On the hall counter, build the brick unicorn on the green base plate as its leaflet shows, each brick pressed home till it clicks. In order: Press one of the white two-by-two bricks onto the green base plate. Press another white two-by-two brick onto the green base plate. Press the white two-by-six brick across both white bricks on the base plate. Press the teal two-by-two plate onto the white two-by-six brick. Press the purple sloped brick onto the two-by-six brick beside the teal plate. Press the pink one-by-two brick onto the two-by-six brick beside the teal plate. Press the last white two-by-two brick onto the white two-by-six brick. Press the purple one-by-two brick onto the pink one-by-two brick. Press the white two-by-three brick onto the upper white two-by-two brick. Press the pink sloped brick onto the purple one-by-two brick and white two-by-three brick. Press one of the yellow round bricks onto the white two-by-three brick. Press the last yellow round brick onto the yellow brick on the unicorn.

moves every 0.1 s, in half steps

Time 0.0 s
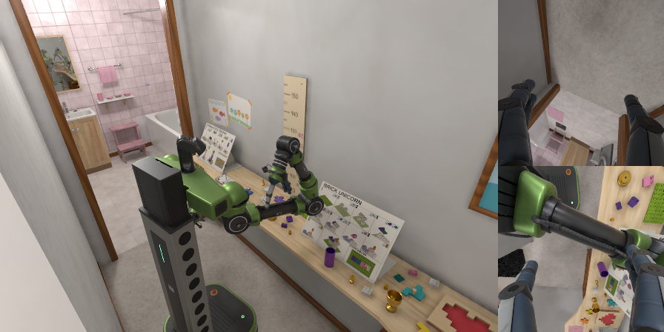C528 R522677499501600500567500574126t500425646i512574647m488574647e562701522 L387829637497588548432534434126t500575645i512426647m488426647e387783537

R498498499
L498498501
R498492499e501494502 L498494499e500494500
R498486499e499488502 L498486499e500486500
R498476499e499478502 L499478498e500476500
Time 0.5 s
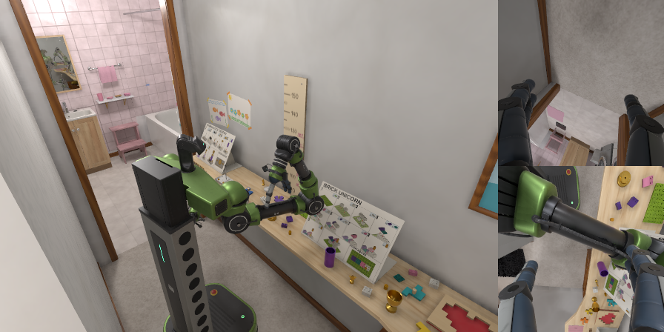C528 R522675499501600500567500574126t500425646i512574647m488574647e562700521 L387827637497588548432533434126t500575645i512426647m488426647e387782537

R496468499e499470502 L500470500e500468500
R496460501e499462502 L498462501e500460500
R496452501e499454502 L498454501e500452500
R498446501e501448502 L498446501e500448500
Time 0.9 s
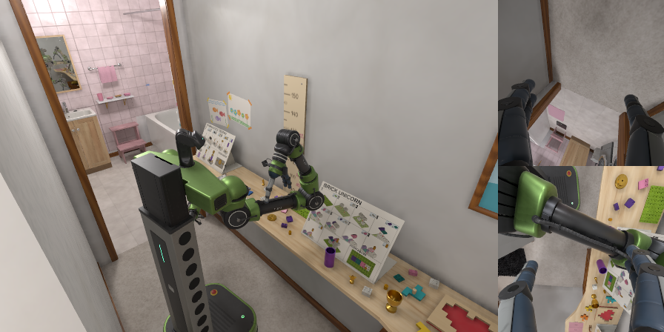C528 R522668499500600500567500574126t500425646i512574647m488574647e562694522 L387821637497588548432533434126t500575645i512426647m488426647e387776537

R498440499e500442500 L498438499e501446502
R498432499e500434500 L498432499e501448502
R498436499e500438500 L498438499e501448502
R498442499e500444500 L500444500e501448502
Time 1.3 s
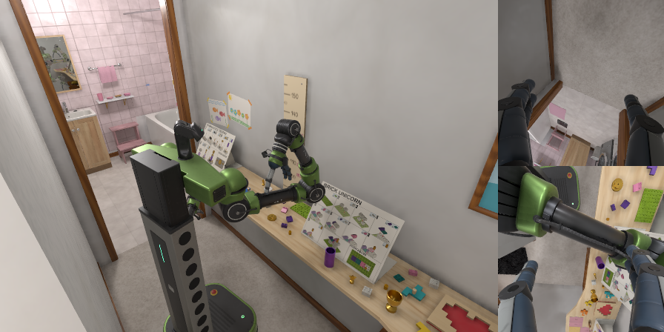C528 R522658499500600500567500574126t500425646i512574647m488574647e562683522 L387810637497588548432533434126t500575645i512426647m488426647e387767537

R498446499e500448500 L500446500e501448502
R498446499e500448500 L500446500e501448502
R498448499e499450502 L498448501e500448500
R496448499e499450502 L498450501e500448500
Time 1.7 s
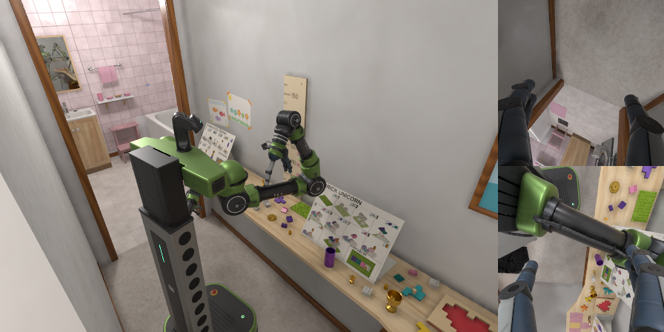C528 R522649499500600500567500574126t500425646i512574647m488574647e562674522 L387801637497588548432533434126t500575645i512426647m488426647e387758538

R496448499e499448502 L498448501e500448500
R496448499e499448502 L498448499e500448500
R498448499e500450500 L498448499e500448500
R498446499e500448500 L498448499e500448500
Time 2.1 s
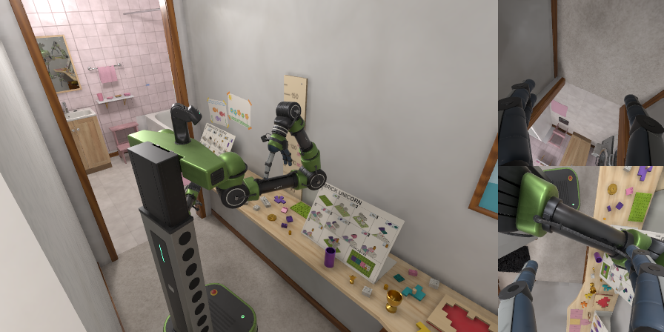C528 R522640499501600500567500574126t500425646i512574647m488574647e562665522 L387792637497588548432533434126t500575645i512426647m488426647e387749538

R498446501e501448502 L500448500e500448500
R498448501e499450502 L500448500e500448500
R498450501e499452502 L498448501e500448500
R498446499e500448500 L498446499e500448500
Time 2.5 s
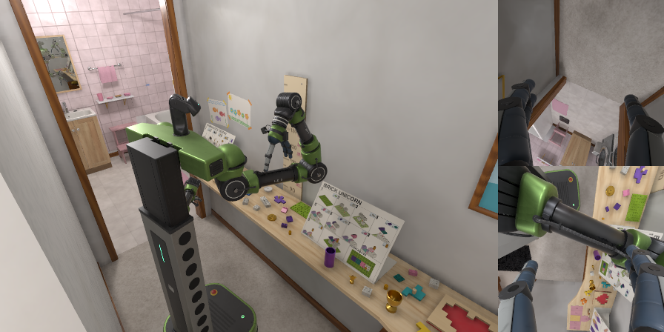C528 R522631499500600500567500574126t500425646i512574647m488574647e562657522 L387783637497588548432533434126t500575645i512426647m488426647e387740538

R496444499e500446500 L498446499e500448500
R496446499e500446500 L498448499e500448500
R496448499e499450502 L498450501e500448500
R498450499e500452500 L498450501e500448500
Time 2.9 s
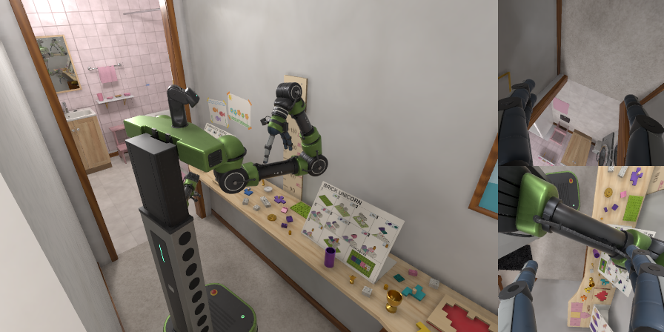C528 R522622499501600500567500574126t500425646i512574647m488574647e562647522 L387774637497588548432533434126t500575645i512426647m488426647e387731537

R498446499e500448500 L498446501e501448502
R498446499e500448500 L498446499e500448500
R496446499e501448502 L498448499e500448500
R496446499e499448502 L498448499e500448500
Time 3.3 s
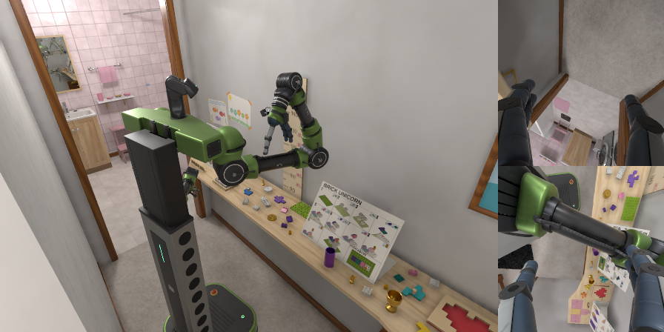C528 R522613499500600500567500574126t500425646i512574647m488574647e562638522 L387765637497588548432533434126t500575645i512426647m488426647e387722537

R496448499e499450502 L498450501e500448500
R498446499e500448500 L498448501e501448502
R498446499e500448500 L500446500e501448502
R498446499e500448500 L499446498e500448500
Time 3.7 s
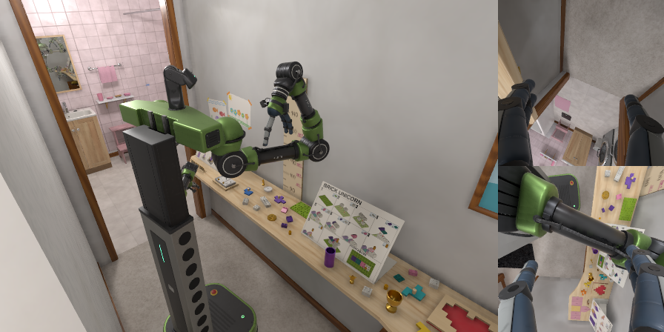C528 R522604499500600500567500574126t500425646i512574647m488574647e562629522 L387756637497588548432533434126t500575645i512426647m488426647e387713538

R498448499e499448502 L498446499e500448500
R496448499e499450502 L498450499e500448500
R496448499e499450502 L498448501e501448502
R496446499e499448502 L498448501e501448502
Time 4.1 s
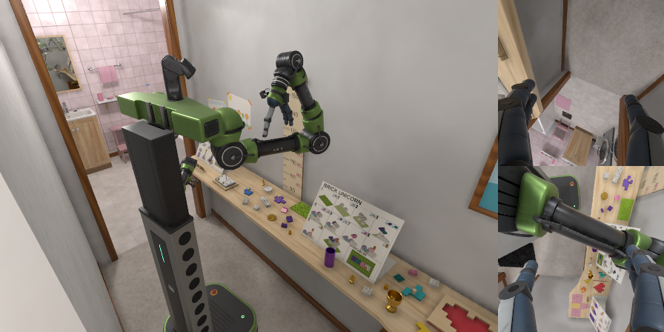C528 R522595499501600500567500574126t500425646i512574647m488574647e562621522 L387747637497588548432533434126t500575645i512426647m488426647e387704537

R498446499e501448502 L498446501e501448502
R498446499e501448502 L498446499e500448500
R498448499e501450502 L498448499e500448500
R496448499e499450502 L498448499e500448500
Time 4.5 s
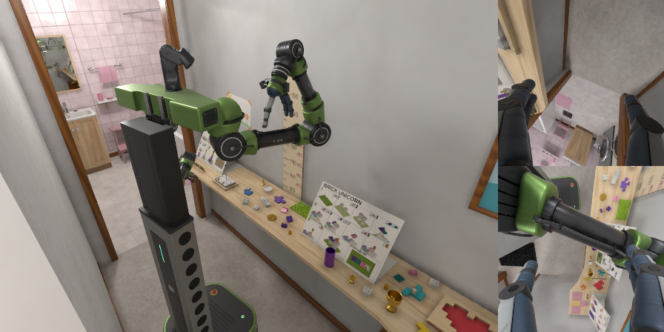C528 R522586499501600500567500574126t500425646i512574647m488574647e562612521 L387738637497588548432533434126t500575645i512426647m488426647e387695538

R496450499e499452502 L498452499e500448500
R496454499e499456502 L498456499e500448500
R496462499e498464501 L498464501e500452500
R498470499e498474501 L498472501e500462500
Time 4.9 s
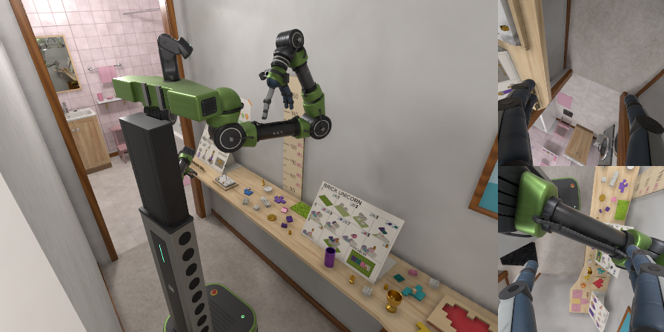C528 R522579499501600500567500574126t500425646i512574647m488574647e562604522 L387731637497588548432533434126t500575645i512426647m488426647e387686537

R498480499 L498480501e500476500
R498488499 L498488499
hold
hold
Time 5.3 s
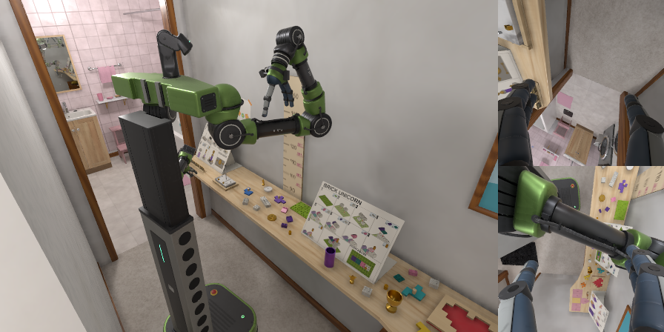C528 R522577499500600500567500574126t500425646i512574647m488574647e562602521 L387729637497588548432533434126t500575645i512426647m488426647e387683537

hold
B500499500
B499495499
B498487497
B496478494
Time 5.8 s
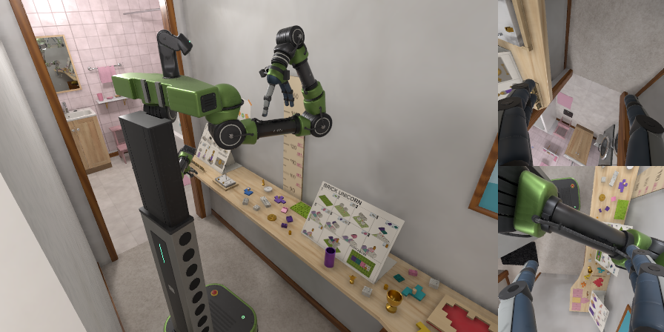C528 R522577498501600500567500574126t500425646i512574647m488574647e563601519 L388729636497588548432533435126t500575645i512426647m488426647e388683536

B495469492
B494461490
B493454489
B492448487
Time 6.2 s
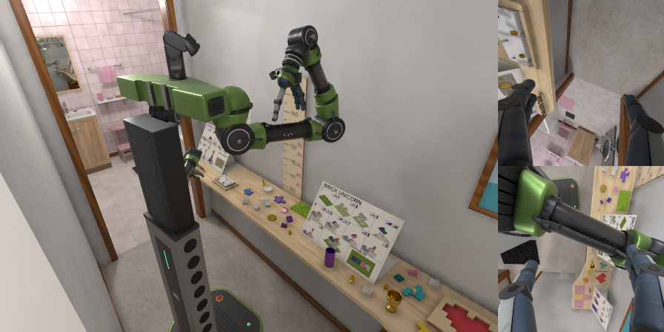C528 R532577482501600500569500572126t500425646i512574647m488574647e573601503 L401729625498588548430533436126t500575645i512426647m488426647e398683524

B491443486
B490438484
B489435484
B489433483
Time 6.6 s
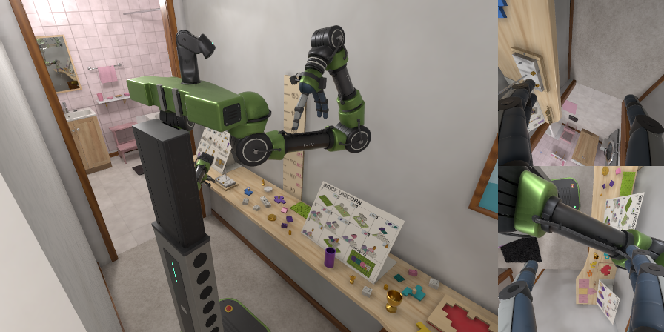C528 R546577458501600500572500569126t500425646i512574647m488574647e588601477 L421729606500588548428533440126t500575645i512426647m488426647e414683506

B489432483
B489433483
B489434484
B489437484
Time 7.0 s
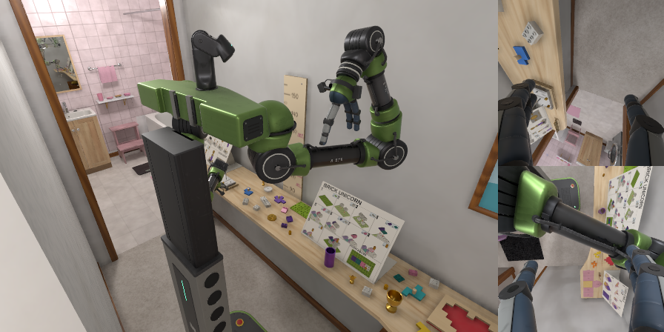C528 R561577429500600500576500565126t500425646i512574647m488574647e603601447 L443729583502588548425533443126t500575645i512426647m488426647e431683484

B490440485
B491446486
B492452488
B493458489
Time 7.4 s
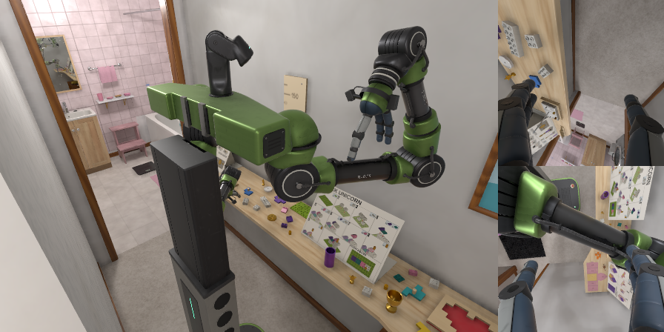C528 R571577405500600500578500562126t500425646i512574647m488574647e614601422 L460729564504588548423533446126t500575645i512426647m488426647e444683466

B495465491
B496474493
B497483496
B498491498
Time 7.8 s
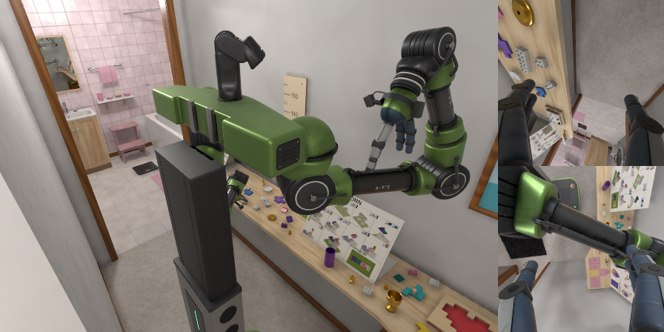C528 R577577393500600500579500561126t500425646i512574647m488574647e619601410 L469729554505588548422533448126t500575645i512426647m488426647e450683456

hold
hold
hold
hold
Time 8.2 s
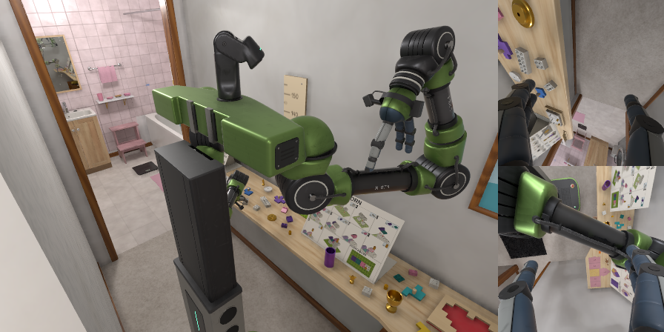C528 R576577393501600500579500561126t500425646i512574647m488574647e620601408 L468729554506588548422533448126t500575645i512426647m488426647e451683455

hold
hold
hold
hold
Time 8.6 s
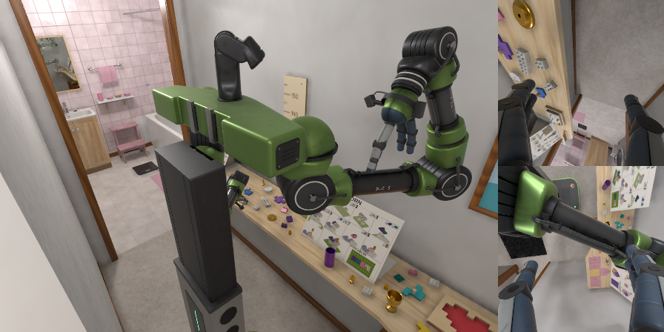C528 R576577392500600500580500561126t500425646i512574647m488574647e620601408 L469729553505588548422533448126t500575645i512426647m488426647e451683455

R495498503
hold
hold
hold
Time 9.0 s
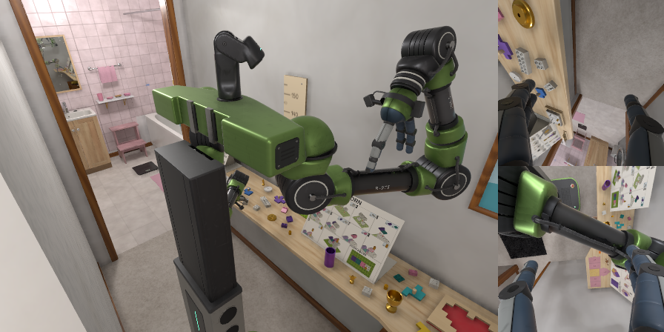C528 R576577393500600500579500561126t500425646i512574647m488574647e620601408 L469729554506588548422533448126t500575645i512426647m488426647e451683455

B500498500
B500490500
B500476501
B501462501
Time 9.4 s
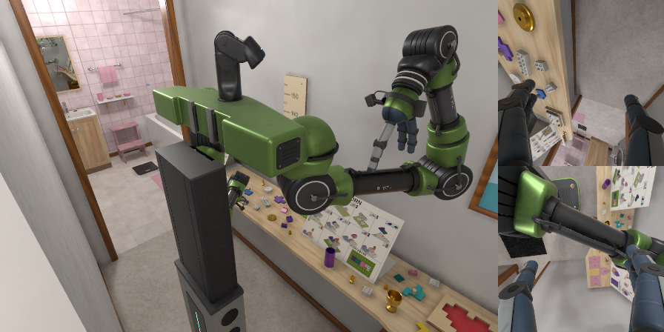C528 R577576392501600499579500561126t500425646i512574647m488574647e622601405 L470730552506588547422534448126t500575645i512426647m488426647e453683452

B501451502
B501447501
B501448502
B501456501
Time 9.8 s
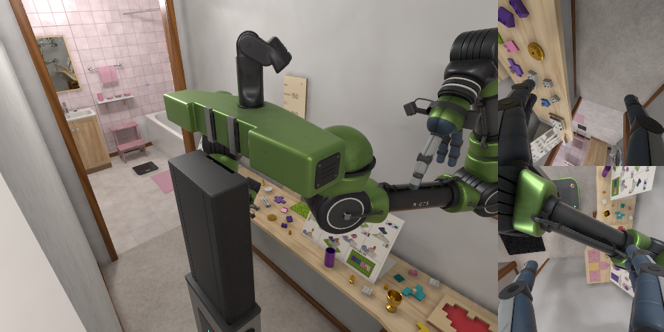C528 R593577373500600500579500561126t500425646i512574647m488574647e635602389 L484728533505587548422533448126t500575645i512426647m488426647e465683436

B500468501
B500484500
hold
hold
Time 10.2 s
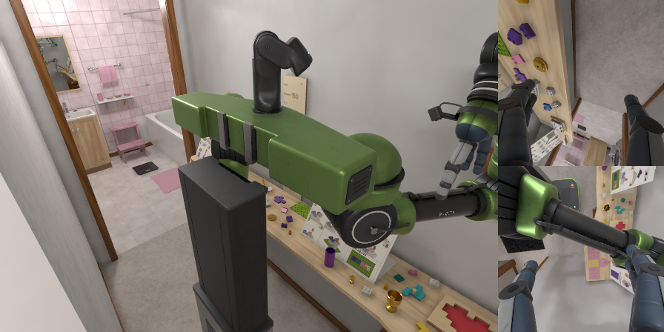C528 R598577367500600500579500561126t500425646i512574647m488574647e640601385 L489729527505588548422533447126t500575645i512426647m488426647e472684429

hold
hold
hold
hold
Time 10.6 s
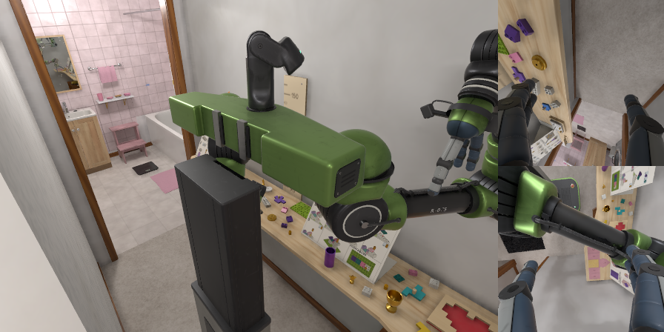C528 R596577368501600500579500561126t500425646i512574647m488574647e640601383 L488729528505588548422534447126t500575645i512426647m488426647e471683429

hold
hold
hold
hold
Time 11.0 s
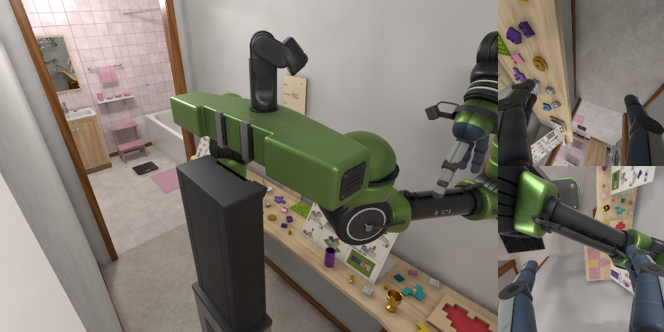C528 R597577367500600500579500561126t500425646i512574647m488574647e640601383 L489729528505588548422533447126t500575645i512426647m488426647e471683429

hold
hold
B502501500
B509508500
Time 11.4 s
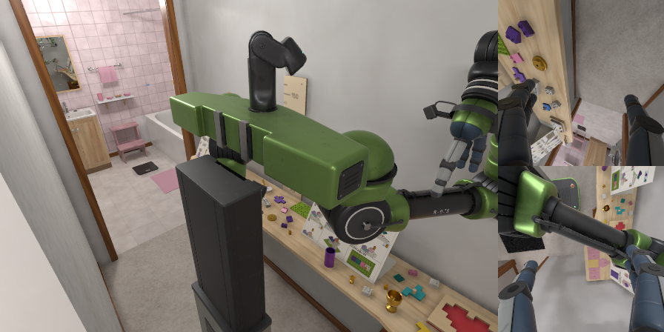C528 R597577368501600500579500561126t500425646i512574647m488574647e641601383 L488729528505588548422534447126t500575645i512426647m488426647e471683429

B520519500
B531529499
B536533499
B535532500
